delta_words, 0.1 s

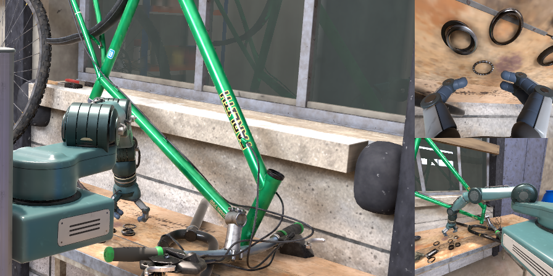R -181 580 1851, 9 94 34, -93 -4 35, 49, tips 0 -32 109, 10 31 110, -10 31 110. Camera 604, 1 18 98, 100 -6 0

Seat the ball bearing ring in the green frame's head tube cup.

R right 1 down 13 away 3 tipaway 0t500500500i500500500m500500500
